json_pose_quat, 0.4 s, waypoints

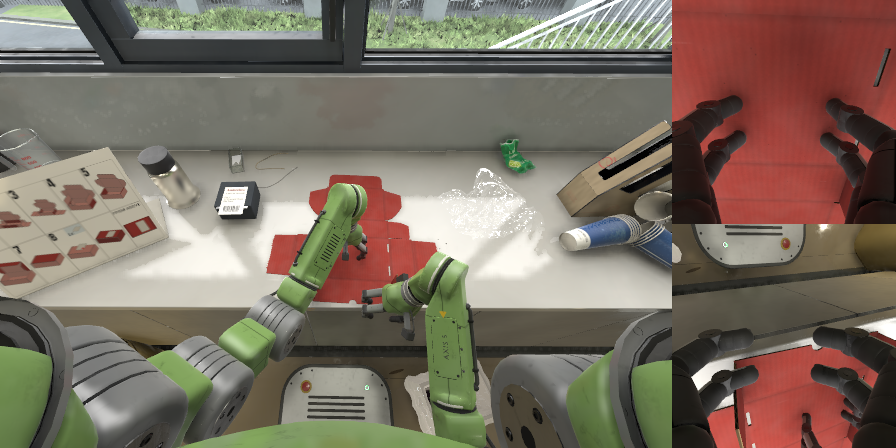R 293 -108 46, 1 34 -94, 3 94 35, 46, tips 18 -31 131, 18 31 131, -18 31 131, -18 -31 131. L 483 -19 17, 1 -1 -100, 3 100 -1, 73, tips 18 44 147, 18 -45 147, -18 -45 147, -18 44 146. Base. Head 1 56. Camera 98 2 739, 56 1 -83, 2 -100 0
{"right": {"position": [0.293, -0.108, 0.046], "rotation": [0.002, 0.015, 0.984, 0.175], "gripper": 0.046, "thumb": [0.018, -0.031, 0.131], "index": [0.018, 0.031, 0.131], "middle": [-0.018, 0.031, 0.131], "ring": [-0.018, -0.031, 0.131]}, "left": {"position": [0.483, -0.019, 0.017], "rotation": [0.008, 0.017, 1.000, -0.003], "gripper": 0.073, "thumb": [0.018, 0.044, 0.147], "index": [0.018, -0.045, 0.147], "middle": [-0.018, -0.045, 0.147], "ring": [-0.018, 0.044, 0.146]}, "base": [0.000, 0.000, 0.000], "head": [0.017, 0.979]}

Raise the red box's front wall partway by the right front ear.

{"right": {"position": [0.325, -0.111, 0.068], "rotation": [0.001, 0.015, 0.985, 0.174]}, "left": {"position": [0.481, -0.018, 0.005], "rotation": [0.003, 0.018, 1.000, -0.002], "gripper": 0.080, "index": [0.018, -0.051, 0.148], "middle": [-0.018, -0.044, 0.147], "ring": [-0.018, 0.039, 0.147]}}
